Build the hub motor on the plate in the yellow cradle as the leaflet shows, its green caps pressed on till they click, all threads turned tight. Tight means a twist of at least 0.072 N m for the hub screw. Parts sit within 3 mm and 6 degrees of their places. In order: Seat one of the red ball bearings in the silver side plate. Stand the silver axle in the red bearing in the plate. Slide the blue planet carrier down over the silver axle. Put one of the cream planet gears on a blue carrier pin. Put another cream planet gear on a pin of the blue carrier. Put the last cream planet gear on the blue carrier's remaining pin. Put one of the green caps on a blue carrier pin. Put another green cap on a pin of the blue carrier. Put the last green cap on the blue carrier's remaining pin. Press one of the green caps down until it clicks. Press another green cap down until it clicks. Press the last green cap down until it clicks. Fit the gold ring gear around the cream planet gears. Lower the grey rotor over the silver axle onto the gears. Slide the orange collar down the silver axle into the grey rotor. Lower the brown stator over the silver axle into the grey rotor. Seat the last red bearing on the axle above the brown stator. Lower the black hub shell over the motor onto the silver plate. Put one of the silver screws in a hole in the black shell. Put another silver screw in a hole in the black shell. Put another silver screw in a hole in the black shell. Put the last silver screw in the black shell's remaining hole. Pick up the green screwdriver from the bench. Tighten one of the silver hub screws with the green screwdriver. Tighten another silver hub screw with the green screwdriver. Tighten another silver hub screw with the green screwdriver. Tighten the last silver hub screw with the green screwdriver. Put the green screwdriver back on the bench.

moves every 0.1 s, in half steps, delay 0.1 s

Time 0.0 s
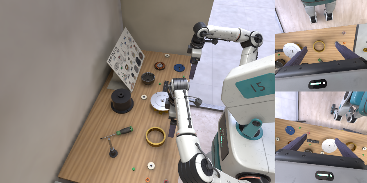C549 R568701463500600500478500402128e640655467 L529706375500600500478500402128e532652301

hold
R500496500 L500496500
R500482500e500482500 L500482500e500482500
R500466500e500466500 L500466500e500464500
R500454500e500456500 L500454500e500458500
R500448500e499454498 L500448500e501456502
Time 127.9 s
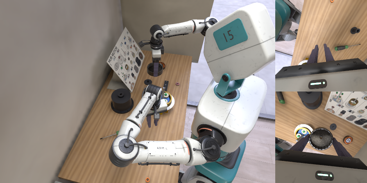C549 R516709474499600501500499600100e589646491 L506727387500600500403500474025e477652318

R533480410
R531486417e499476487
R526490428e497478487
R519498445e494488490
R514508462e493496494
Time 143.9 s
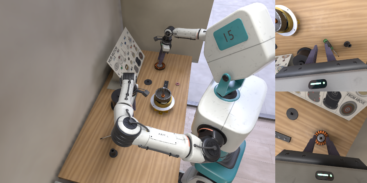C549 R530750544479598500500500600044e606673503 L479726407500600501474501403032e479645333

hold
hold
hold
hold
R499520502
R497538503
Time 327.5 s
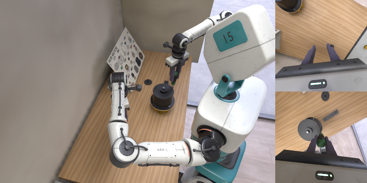C549 R542709454500600500587500549032e607639492 L469711392500600500525500403050e477653318

R500504500500592500500
R500504500500574500500
R500504500500542500500
R500504500500514500500
hold
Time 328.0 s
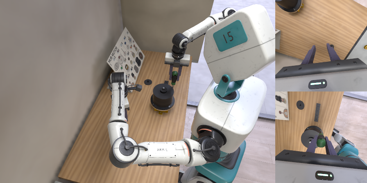C549 R542709454500600500597500477032e608634489 L469711392500600500525500403050e477653318

hold
R500496500
R500490500500494500500
R500488500500470500500
R500494500500440500500
R500500500500416500500e495516509
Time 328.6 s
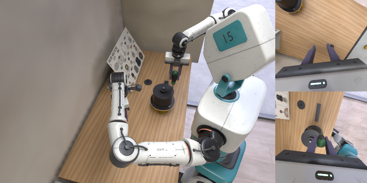C549 R542708454500600500599500485032e608634489 L469711392500600500525500403050e477653318

R499500502500400500500
R500500500500392500500
R500500500500392500500
R499500502500392500500e493520511
R499500502500392500500
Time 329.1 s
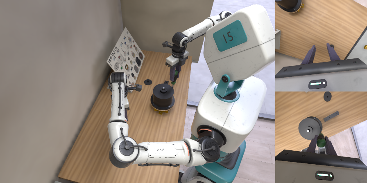C549 R542708454500600500570500571032e606641493 L469711392500600500525500403050e477653318

R499498502500392500500
R500500500500392500500
R498500499500392500500e494518507
R500500500500392500500
R500500500500392500500
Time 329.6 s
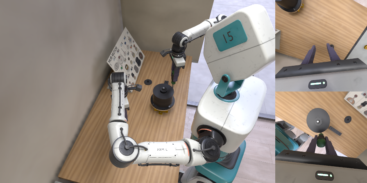C549 R542708454500600500485500599032e604646496 L469711392500600500525500403050e477653318

R498500499500390500500e492516506
R498500499500390500500
R498500499500392500500
R500500500500392500500
R500500500500392500500e493514502
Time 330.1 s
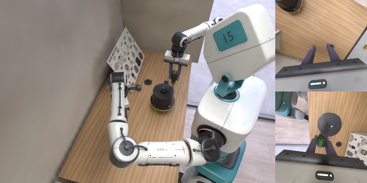C549 R541708454500600500404500526032e602652497 L469711392500600500525500403050e477653318

R501500498500392500500
R501498498502392501500
R501500498502392501500
R500500500501394498500e491514502
R501500498501406498500
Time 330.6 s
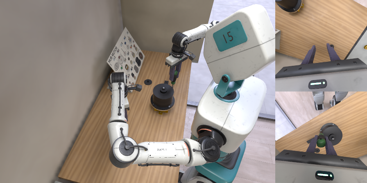C549 R542708454500600500428500430032e600657499 L469711392500600500525500403050e477653318

R501500498500426500500
R500500500500458500500
hold
hold
R500508500
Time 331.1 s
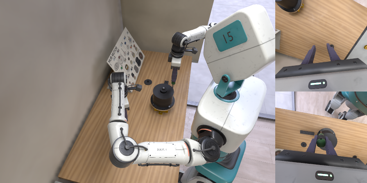C549 R542708454500600500476500403032e598660499 L469711392500600500525500403050e477653318

R500514500500504500500
R500512500500530500500
R500504500500560500500e506488500
R500504500500584500500
R499504502500602500500
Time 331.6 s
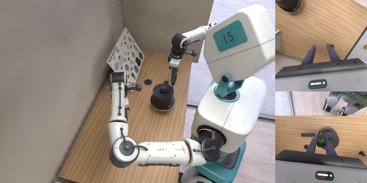C549 R541709454500600500454500411032e599659499 L469711392500600500525500403050e477653318

R499504502500608500500e511484499
R499504502500610500500
R500504500500610500500
R502504501500610500500e511480497
R502504501500610500500
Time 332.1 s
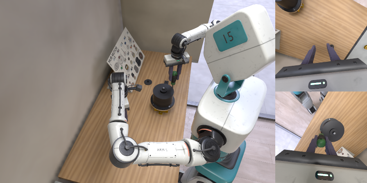C549 R541709454500600500400500491032e601655498 L469711392500600500525500403050e477653318

R502504501500610500500
R502504501500610500500
R502504501500610500500e510480494
R502504501500610500500
R502504501500610500500
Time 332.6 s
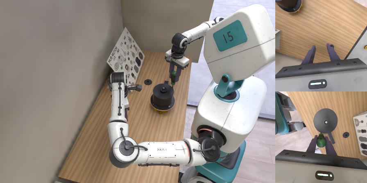C549 R542709454500600500442500581032e603650497 L469711392500600500525500403050e477653318

R502504501500610500500e508478492
R500504500500610500500
R501504498500610500500
R501504498500610500500e505476489
R501504498500610500500
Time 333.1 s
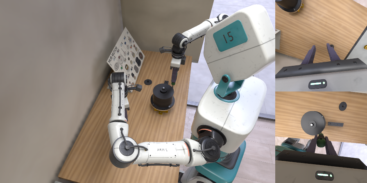C549 R542709454500600500541500591032e605644495 L469711392500600500525500403050e477653318

R501504498500610500500
R501504498500610500500e506474487
R501504498500608500500
R500504500500594500500
R500504500500574500500
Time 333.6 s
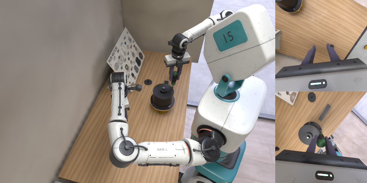C549 R542709454500600500599500511032e607637491 L469711392500600500525500403050e477653318

R500504500498544499500
hold
hold
R501496498
R501488498500494500500
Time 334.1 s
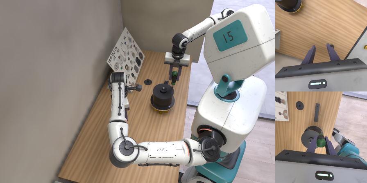C549 R542709454500600500597500476032e607635490 L469711392500600500525500403050e477653318

R500488500500470500500
R500496500500442500500e497508503
R500500500500416500500
R499500502500398500500
R499500502500394500500
